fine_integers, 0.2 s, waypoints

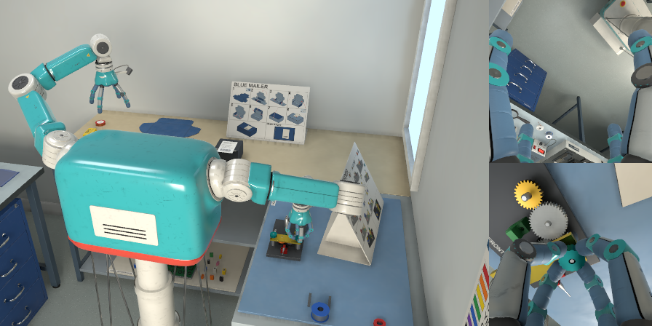R 326 -425 73, 0 1 -100, -96 -29 0, 18, tips 0 -14 121, 16 0 122, 0 18 122, -16 0 122. L 417 309 485, 0 0 -100, 0 -100 0, 126, tips 0 73 123, 73 0 123, 0 -73 123, -73 0 123. Base. Camera -1081 -575 1175, 84 21 -49, 24 -97 0
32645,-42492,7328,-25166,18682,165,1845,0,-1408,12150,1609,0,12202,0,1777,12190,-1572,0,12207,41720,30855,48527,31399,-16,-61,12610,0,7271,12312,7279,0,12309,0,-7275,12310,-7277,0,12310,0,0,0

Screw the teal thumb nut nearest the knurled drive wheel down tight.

32325,-42650,7493,-20162,24103,101,357,0,967,10459,-2047,0,9219,0,-1863,9295,2115,0,9209,41585,30845,48566,31401,-19,-30,12610,0,7273,12311,7281,0,12308,0,-7278,12309,-7279,0,12308,-12,-2,0
